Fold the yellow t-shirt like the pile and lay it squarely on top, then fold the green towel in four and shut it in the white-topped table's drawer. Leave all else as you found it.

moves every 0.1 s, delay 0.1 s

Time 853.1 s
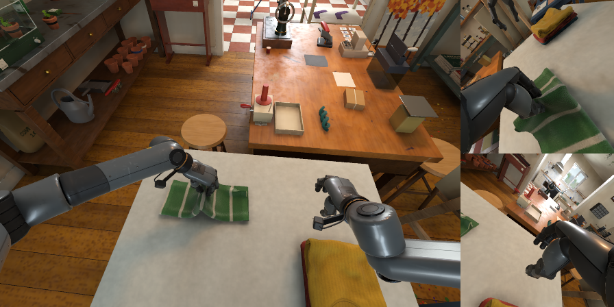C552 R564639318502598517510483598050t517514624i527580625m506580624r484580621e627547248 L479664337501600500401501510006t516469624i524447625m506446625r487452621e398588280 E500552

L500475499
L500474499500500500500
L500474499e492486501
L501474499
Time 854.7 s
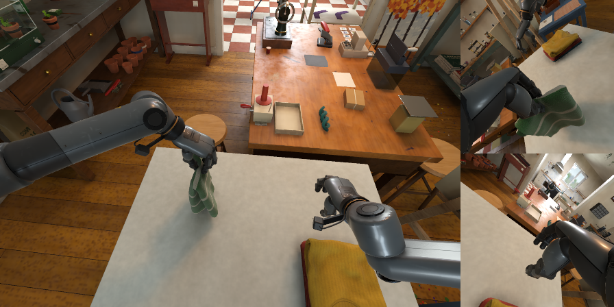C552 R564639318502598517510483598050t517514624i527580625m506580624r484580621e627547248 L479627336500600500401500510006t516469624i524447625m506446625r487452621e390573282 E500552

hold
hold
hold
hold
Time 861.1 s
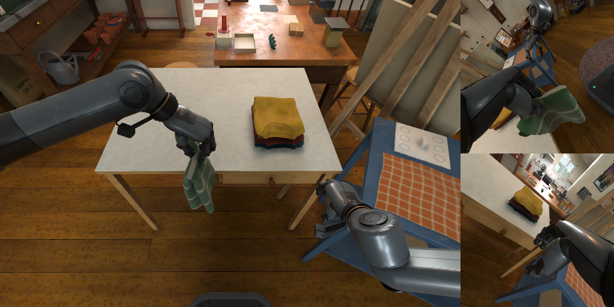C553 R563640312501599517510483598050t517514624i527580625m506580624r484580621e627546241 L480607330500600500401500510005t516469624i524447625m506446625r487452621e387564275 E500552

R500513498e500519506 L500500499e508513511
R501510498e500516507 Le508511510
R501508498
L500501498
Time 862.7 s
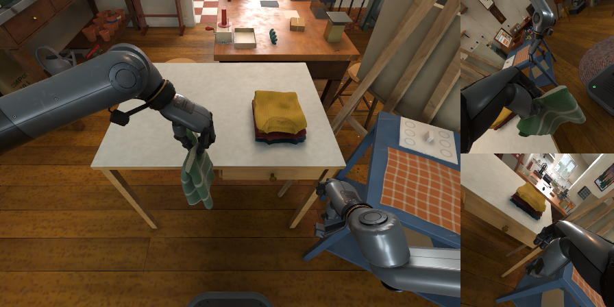C553 R563640312501599517510483598050t517514624i527580625m506580624r484580621e627546241 L480601330500600499401500510005t516469624i524447625m506446625r487452621e387562276 E500552

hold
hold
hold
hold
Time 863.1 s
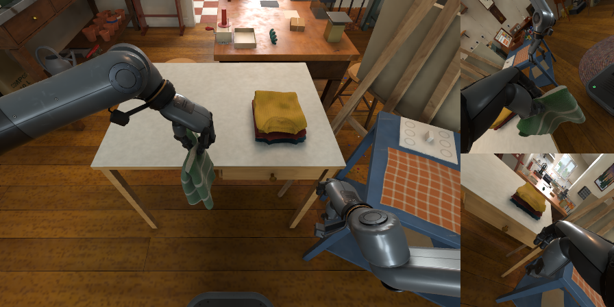C553 R563640312501599517510483598050t517514624i527580625m506580624r484580621e627546241 L480601330500600499401500510005t516469624i524447625m506446625r487452621e387562276 E500552

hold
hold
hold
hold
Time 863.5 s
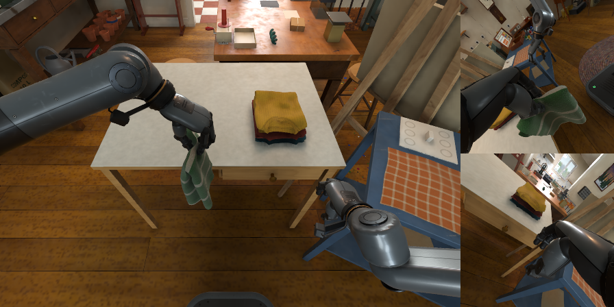C553 R563640312501599517510483598050t517514624i527580625m506580624r484580621e627546241 L480601330500600499401500510005t516469624i524447625m506446625r487452621e387562276 E500552

R500502498t500498500i500502500m500502500r500502500
R500503498501499499500
R499504498502498498500
R498505497502497497500
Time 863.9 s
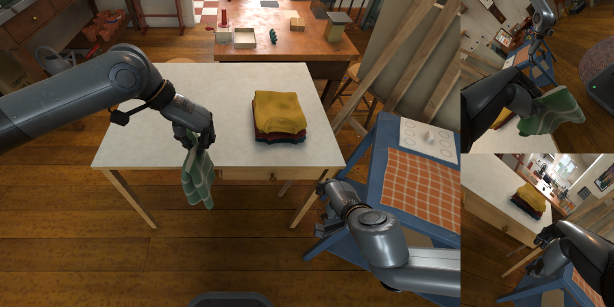C553 R563640312502598518509482598053t517512624i527581625m506582624r484582621e627548241 L480601330500600499401500510005t516469624i524447625m506446625r487452621e387562276 E500552

R497506497503496496500
R496507498503495496500
R495509498504494494500
R493511498505493493500
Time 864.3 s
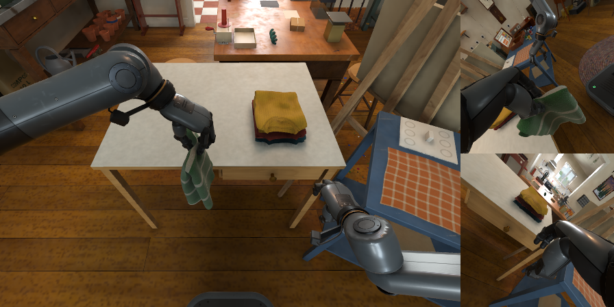C553 R562642312507597522501477597054t517512624i527582625m506582624r484582621e627552243 L480601330500600499401500510005t516469624i524447625m506446625r487452621e387562276 E500552

R492513499506491492500
R492514499507490491500
R492514499507489490500
R491515500507489490500
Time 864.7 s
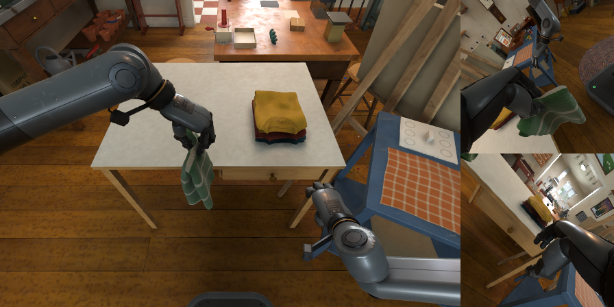C553 R559647313514594532488470595054t517512624i527582625m506582624r484582621e626559244 L480601330500600499401500510005t516469624i524447625m506446625r487452621e387562276 E500552

R491515500508489489500
R491515500508489489500
R491515501508488489500
R491515501508488489500
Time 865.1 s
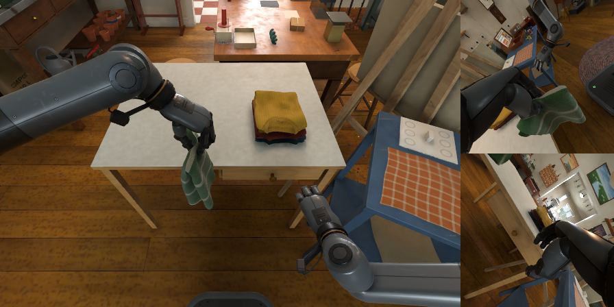C553 R554653314523585547464462585054t517512624i527582625m506582624r484582621e624570248 L480601330500600499401500510005t516469624i524447625m506446625r487452621e387562276 E500552

R491515502507488489500
R492514502507489489500e492514516
R493514502508489490500
R493513503508488490500
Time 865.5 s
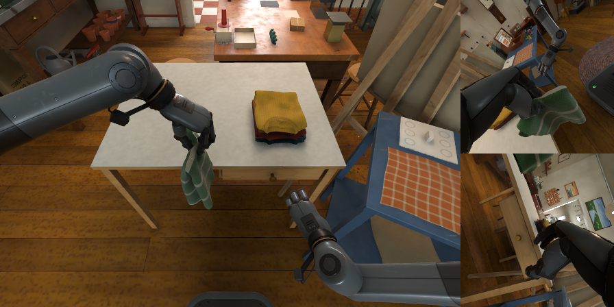C553 R551658316527576559446461575054t517512624i527582625m506582624r484582621e621575251 L480601330500600500401500510005t516469624i524447625m506446625r487452621e387562276 E500552

R493513503507488489500
R493513504508488489500
R493514505508488489500
R493514506507489489500
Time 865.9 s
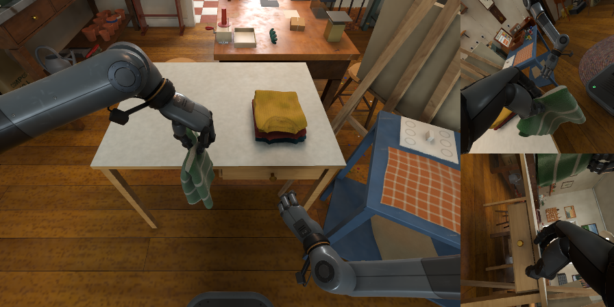C553 R548663318526562574426463556054t517512624i527582625m506582624r484582621e618581255 L480600330500600500401500510005t516469624i524447625m506446625r487452621e387561276 E500552

R493513507507489490500
R494512508508488490500
R495512509508488489500
R495512509507488489500
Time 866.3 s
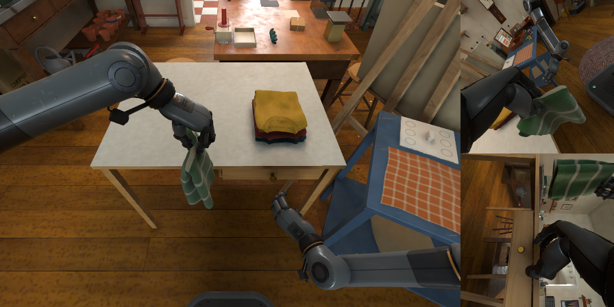C553 R545668323521548585413471539054t517512624i527582625m506582624r484582621e614584259 L480600330500600500401500510005t516469624i524447625m506446625r487452621e387561276 E500552

R495511510507489489500
R495511511507489489500
R495510511507489490500
R496510510507490491500
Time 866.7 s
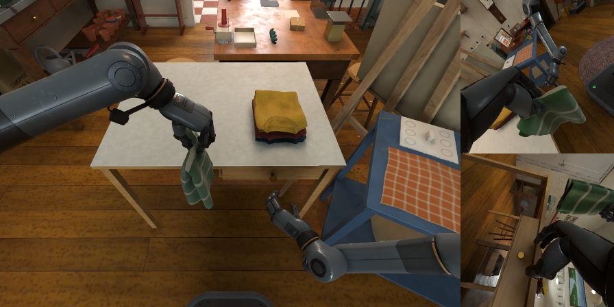C553 R543671327515537592404481523054t517512624i527582625m506582624r484582621e612586262 L480600330500600499401500510005t516469624i524447625m506446625r487452621e387561276 E500552

R496509509506491492500
R497507509505492493500
R497506507504493494500
R498505506503494494500
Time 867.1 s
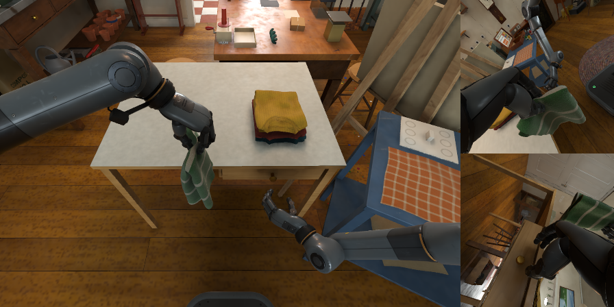C553 R541675333505525597400493507054t517512624i527582625m506582624r484582621e608587267 L480600330500600499401500510005t516469624i524447625m506446625r487452621e387561276 E500552

R498504504503496496500
R499502503502497497500
R499502501501498498500
R500502501501498499500
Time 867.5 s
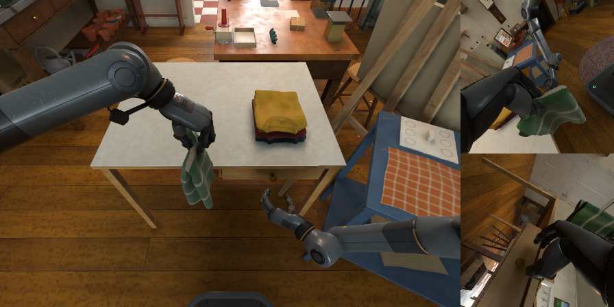C553 R540676334500522598400499501054t517512624i527582625m506582624r484582621e606588269 L480600330500600499401500510005t516469624i524447625m506446625r487452621e387561276 E500552

hold
hold
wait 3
R499500498
hold
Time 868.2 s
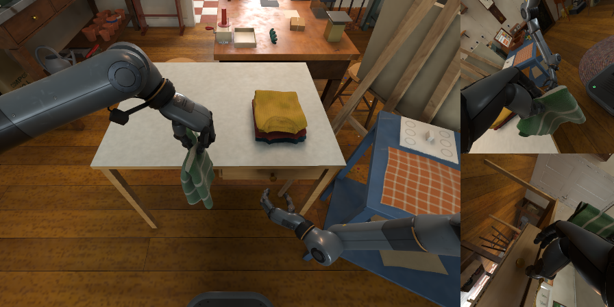C553 R540676335499521598400499499054t517512624i527582625m506582624r484582621e606588269 L480600330500600499401500510005t516469624i524447625m506446625r487452621e387561276 E500552

R500500498
hold
hold
R500502502e492502509
R499504506e490503511
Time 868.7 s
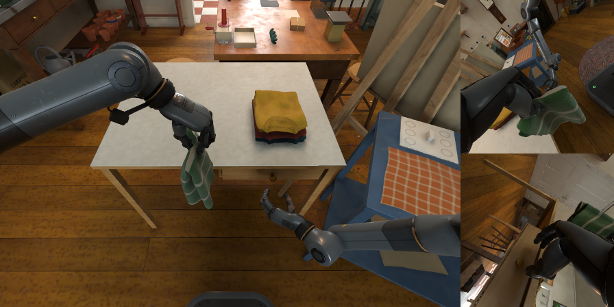C553 R540677335499521598400499499054t517512624i527582625m506582624r484582621e606588270 L480600330500600499401500510005t516469624i524447625m506446625r487452621e387561276 E500552

R499506512e487505511
R499508516500500499500e485507512
R500507519
R500506520
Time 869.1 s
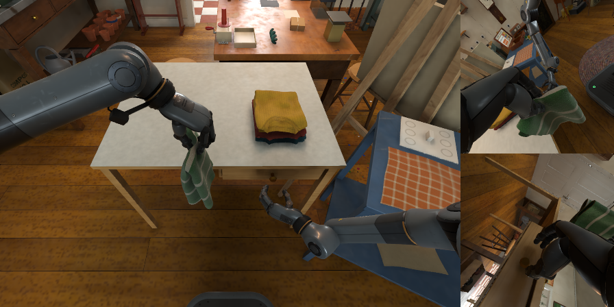C553 R539679341499521598400500499054t517512624i527582625m506582624r484582621e603589272 L480600330500600499401500510005t516469624i524447625m506446625r487452621e387561276 E500552

R500504521
R500503519
R499502514
R500502508
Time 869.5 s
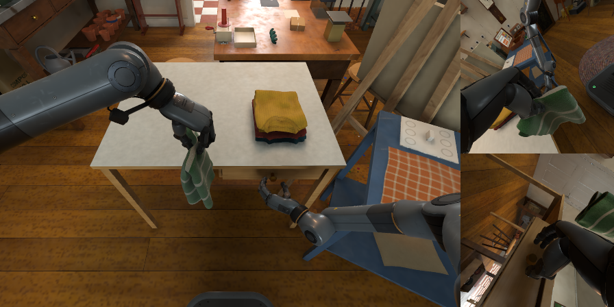C553 R540681350499521598400500499054t517512624i527582625m506582624r484582621e599590276 L480600330500600499401500510005t516469624i524447625m506446625r487452621e387561276 E500552

R500501503
hold
hold
hold
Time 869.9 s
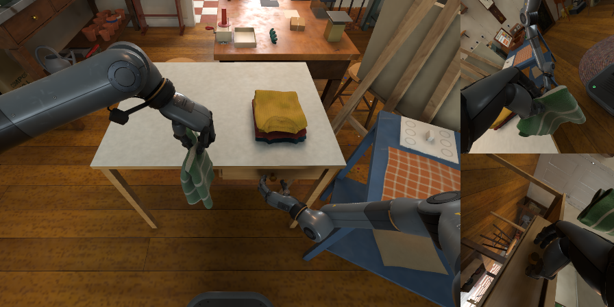C553 R540681352499521598400500499054t517512624i527582625m506582624r484582621e598591277 L480600330500600499401500510005t516469624i524447625m506446625r487452621e387561276 E500552

R500500499
R500500501
R500500503
R500499503
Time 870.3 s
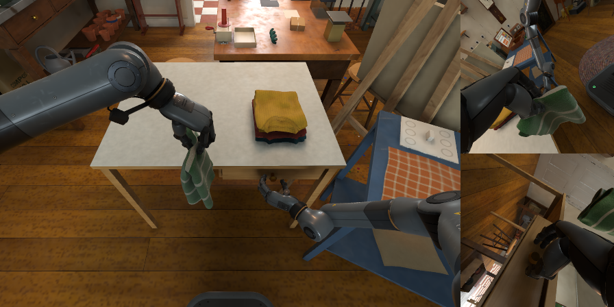C553 R540681353499521598400500499054t517512624i527582625m506582624r484582621e597591277 L480600330500600499401500510005t516469624i524447625m506446625r487452621e387561276 E500552

R499499503
R499500504500501500500
R500500504
R500500504
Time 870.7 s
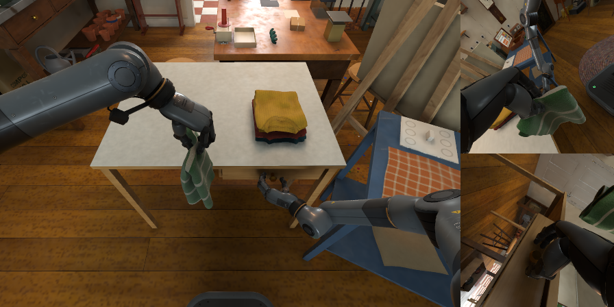C553 R539681355500521598400500500054t517512624i527582625m506582624r484582621e596591278 L480600330500600499401500510005t516469624i524447625m506446625r487452621e387561276 E500552

R500500503
R499500501
hold
hold
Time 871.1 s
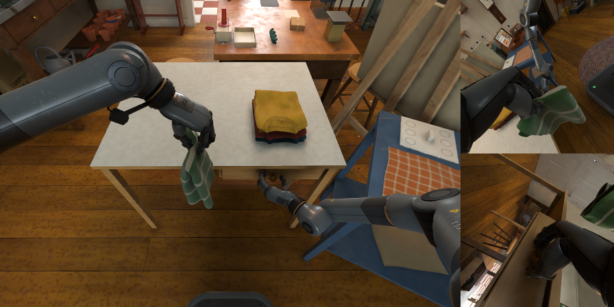C553 R539681357500521598400500500054t517512624i527582625m506582624r484582621e596591278 L480600330500600499401500510005t516469624i524447625m506446625r487452621e387561276 E500552

hold
R500500499
hold
R500500500500499501500
R500500501
hold
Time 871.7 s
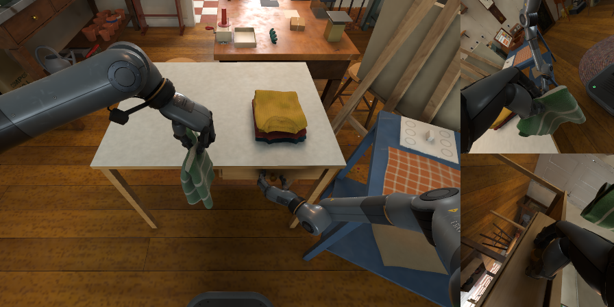C553 R539681358499521598400499500054t517512624i527582625m506582624r484582621e595591279 L480600330500600499401500510005t516469624i524447625m506446625r487452621e387561276 E500552

hold
R501500499t500503500i500498500m500498500r500498500
Rt500505500i500495500m500495500r500495500
Rt500505500
Rt500505500i500495500m500495500r500495500
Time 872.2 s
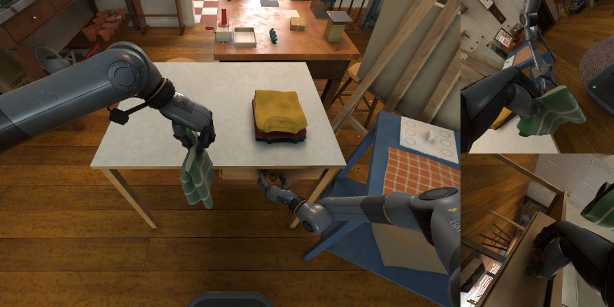C553 R540681358499521598400500499048t517515624i526579625m506579624r485579621e595591279 L480600330500600499401500510005t516469624i524447625m506446625r487452621e387561276 E500552

Rt500504500i500495500m500496500r500495500
Rt500504500i499495500m500496500r500495500
Rt500504500i499495500m500496500r500495500
Rt500504500i499494500m500496500r500495500
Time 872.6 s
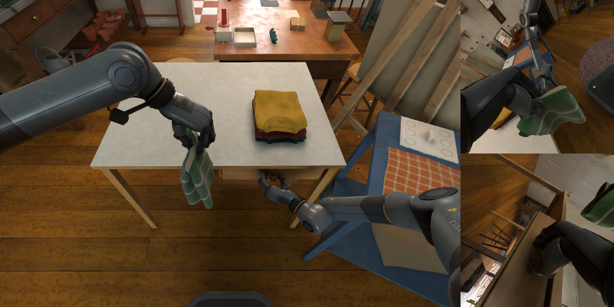C553 R540681358499521598400500499037t517520624i526573625m506574624r485574621e595591279 L480600330500600499401500510005t516469624i524447625m506446625r487452621e387561276 E500552

Rt500504500i499494500m500496501r500495500
Rt500505500i499494500m500496501r500495500
Rt500505500i499494500m500495500r500495500
Rt500505500i499494500m500494500r500495500
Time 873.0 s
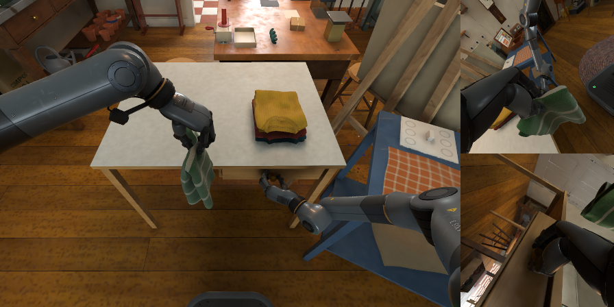C553 R540681358499521598400500499026t517524624i525565625m506569625r486568621e595591279 L480600330500600499401500510005t516469624i524447625m506446625r487452621e387561276 E500552

Rt500500499i500498500m500494500r500495500
Rm500494500r500495500
Rm500494499r500495500
Rm500497499r500495500
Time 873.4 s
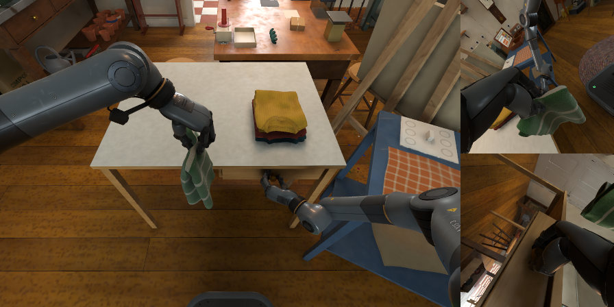C553 R540681358499521598400500499022t517524623i525564625m506562625r486562621e595591279 L480600330500600499401500510005t516469624i524447625m506446625r487452621e387561276 E500552

Rt501511498i499492498r500495500
Rt502523494i499486495m500495497
Rt503528492i499483494m500493497
Rm500493497
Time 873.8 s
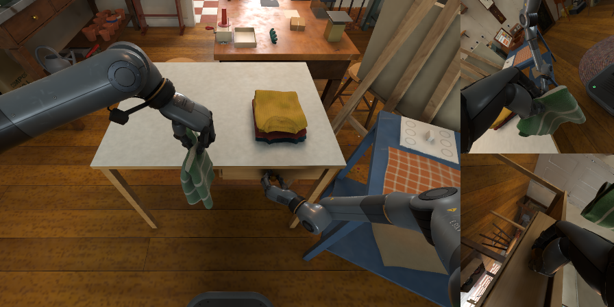C553 R540681358499521598400500499018t517527623i525562625m506561624r487557621e595591279 L480600330500600499401500510005t516469624i524447625m506446625r487452621e387561276 E500552

Rt503528490i498481493m500492497
R499499498500500500500t503529489m500491497r500499500
Ri498480492m500491496
hold
Rt504529489
L499500498
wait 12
R499499496
R499499494
R499499492
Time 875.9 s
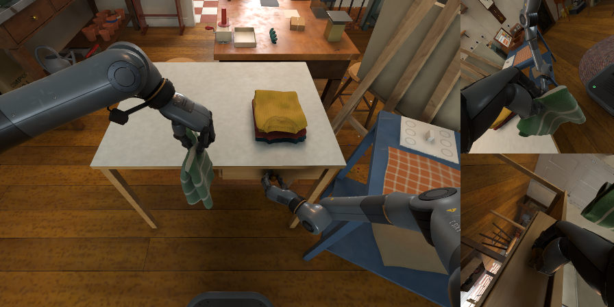C553 R540681358500520598400500500016t517528623i525562625m506560624r487556621e595591278 L480600330500600499401500510005t516469624i524447625m506446625r487452621e387561275 E500552

R499499490
R499499488
R498499487
R498499487
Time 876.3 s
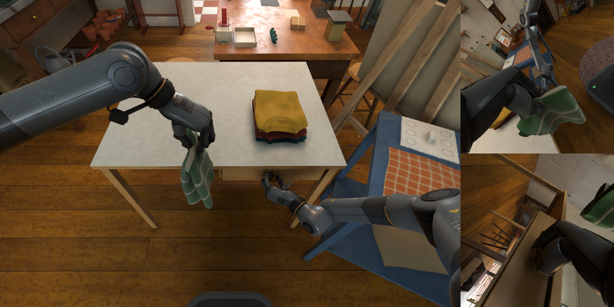C553 R540681356500521598400500500016t517528623i525562625m506560624r487556621e596591277 L480600330500600499401500510005t516469624i524447625m506446625r487452621e387561275 E500552

R498499488
R499499488m500493497
R499499488
R499499489
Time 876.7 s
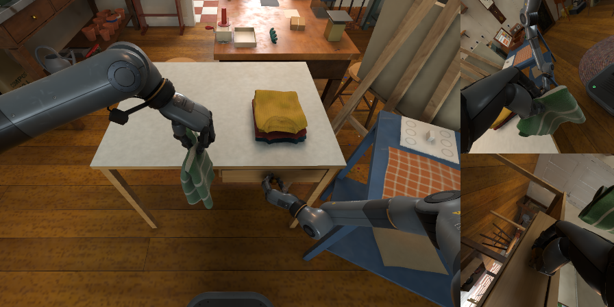C553 R540681353500521598400500500016t517528623i525562625m506560624r487556621e597591276 L480600330500600499401500510005t516469624i524447625m506446625r487452621e387561275 E500552

hold
hold
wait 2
R499499493
R499499491
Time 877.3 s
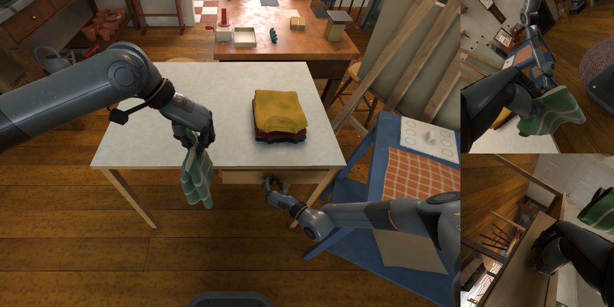C553 R540681352500521598400500500016t517528623i525562625m506560624r487556621e597591276 L480600330500600499401500510005t516469624i524447625m506446625r487452621e387561275 E500552

R499499488
R499499485
R499499482
R499499479
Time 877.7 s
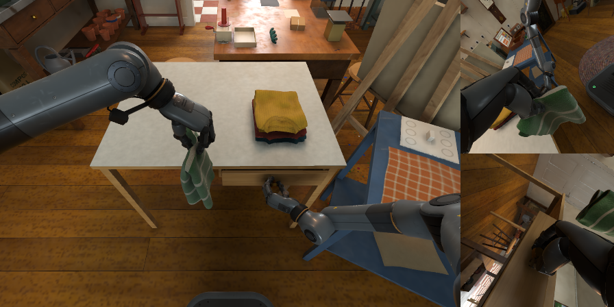C553 R540681349500521598400500500017t517528623i525562625m506560624r487556621e599591275 L480600330500600499401500510005t516469624i524447625m506446625r487452621e387561275 E500552

R499499476
R499498474
R499498474
R499498474
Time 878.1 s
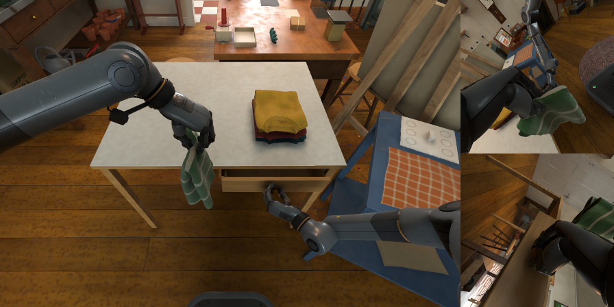C553 R540681341500521598400500500017t517528623i525562625m506560624r487556621e602591271 L480600329500600499401500510005t516469624i524447625m506446625r487452621e387561275 E500552

R499498474
R499498474
R499498473
R498498473
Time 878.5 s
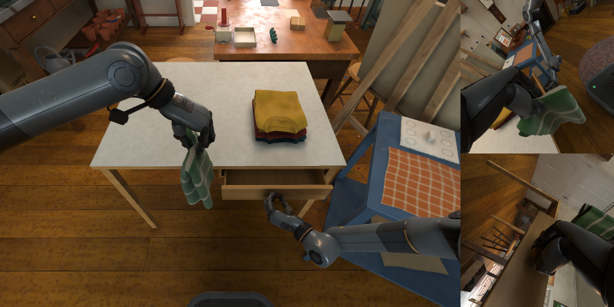C553 R540681334500521598400500500017t517528623i525562625m506560624r487556621e603591269 L480600330500600499401500510005t516469624i524447625m506446625r487452621e387561275 E500552

R498498473
R499498474
R499498474
R498498474
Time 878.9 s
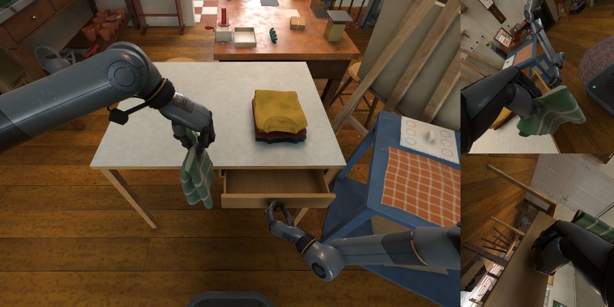C553 R540681324500521598400500500017t517528623i525562625m506560624r487556621e606591264 L480600330500600499401500510005t516469624i524447625m506446625r487452621e387561275 E500552

R498497475
R498497477
R498497480
R498497484
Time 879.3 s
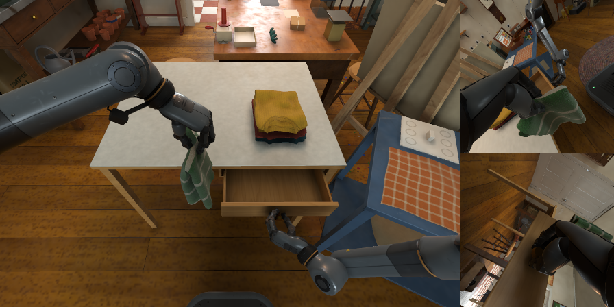C553 R540681318500521598400500500017t517528623i525562625m506560624r487556621e607592262 L480600330500600499401500510005t516469624i524447625m506446625r487452621e386561275 E500552

R498497487
R498497490
R498497492
hold
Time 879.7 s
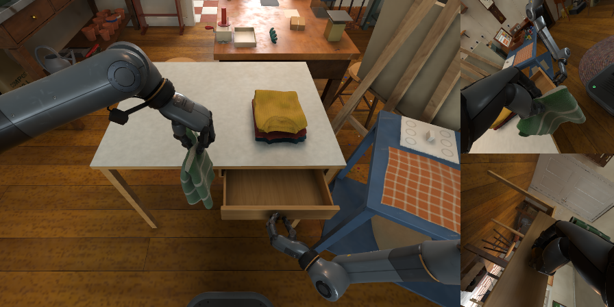C553 R540681315499521598400500500017t517528623i525562625m506560624r487556621e608592261 L480600330500600499401500510005t516469624i524447625m506446625r487452621e386561275 E500552

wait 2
R498497493
R498497492
R498497490
R498497489
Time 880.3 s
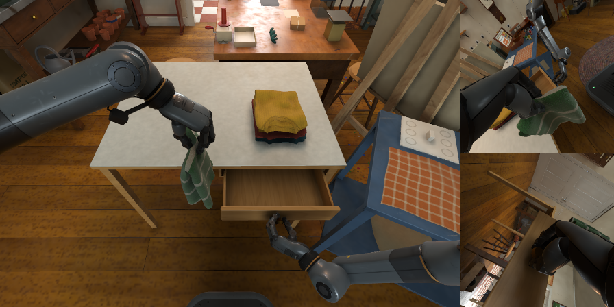C553 R540681314500521598400500500017t517528623i525562625m506560624r487556621e608592260 L480600329500600499401500510005t516469624i524447625m506446625r487452621e386561275 E500552

R498497489
R498498488
R498498488
R498497488
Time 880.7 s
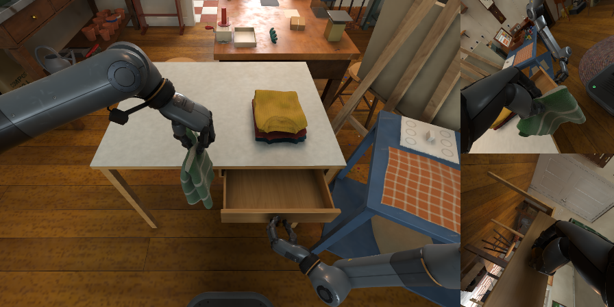C553 R540681312500521598400500500017t517528623i525562625m506560624r487556621e608592260 L480600330500600499401500510005t516469624i524447625m506446625r487452621e386561275 E500552

R498497488
R498498488
R498498488
R498498487
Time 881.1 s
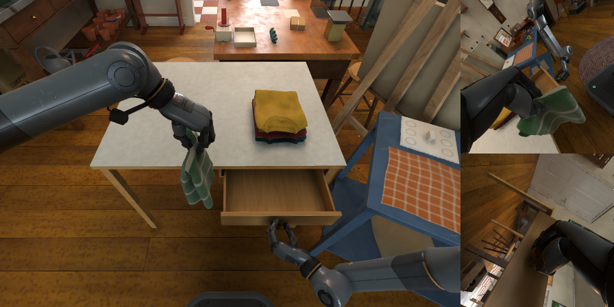C553 R540681309500521598400500500017t517528623i525562625m506560624r487556621e609592259 L480600330500600499401500510005t516469624i524447625m506446625r487452621e387561275 E500552

R498498487500500500500
R498498488
R498498488
R498498488
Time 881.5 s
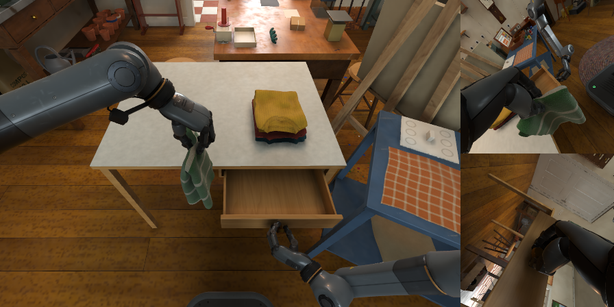C553 R540681307500521598400500500017t517528623i525562625m506560624r487556621e609593258 L480600330500600499401500510005t516469624i524447625m506446625r487452621e386561275 E500552

R498498487
R498498487
R498498488
R498498488
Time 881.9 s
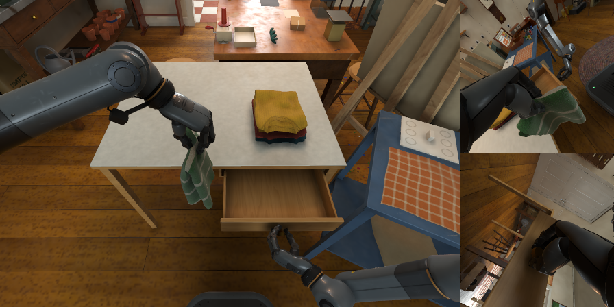C553 R540681304500521598400500500017t517528623i525562625m506560624r487556621e609593256 L480600330500600499401500510005t516469624i524447625m506446625r487452621e387561275 E500552

R498498488
R498498488
R498498488
R498498487
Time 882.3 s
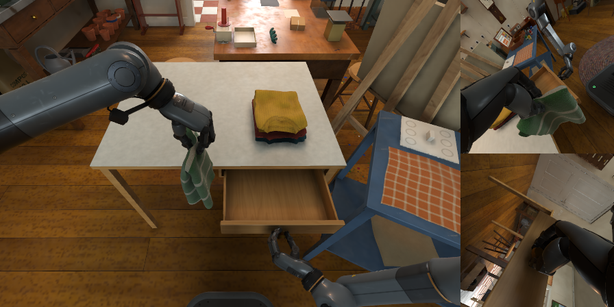C553 R540681302500521598400500500017t517528623i525562625m506560624r487556621e609593256 L480600330500600499401500510005t516469624i524447625m506446625r487452621e387561275 E500552

R498498487
R498498487
R498498487
R498498488
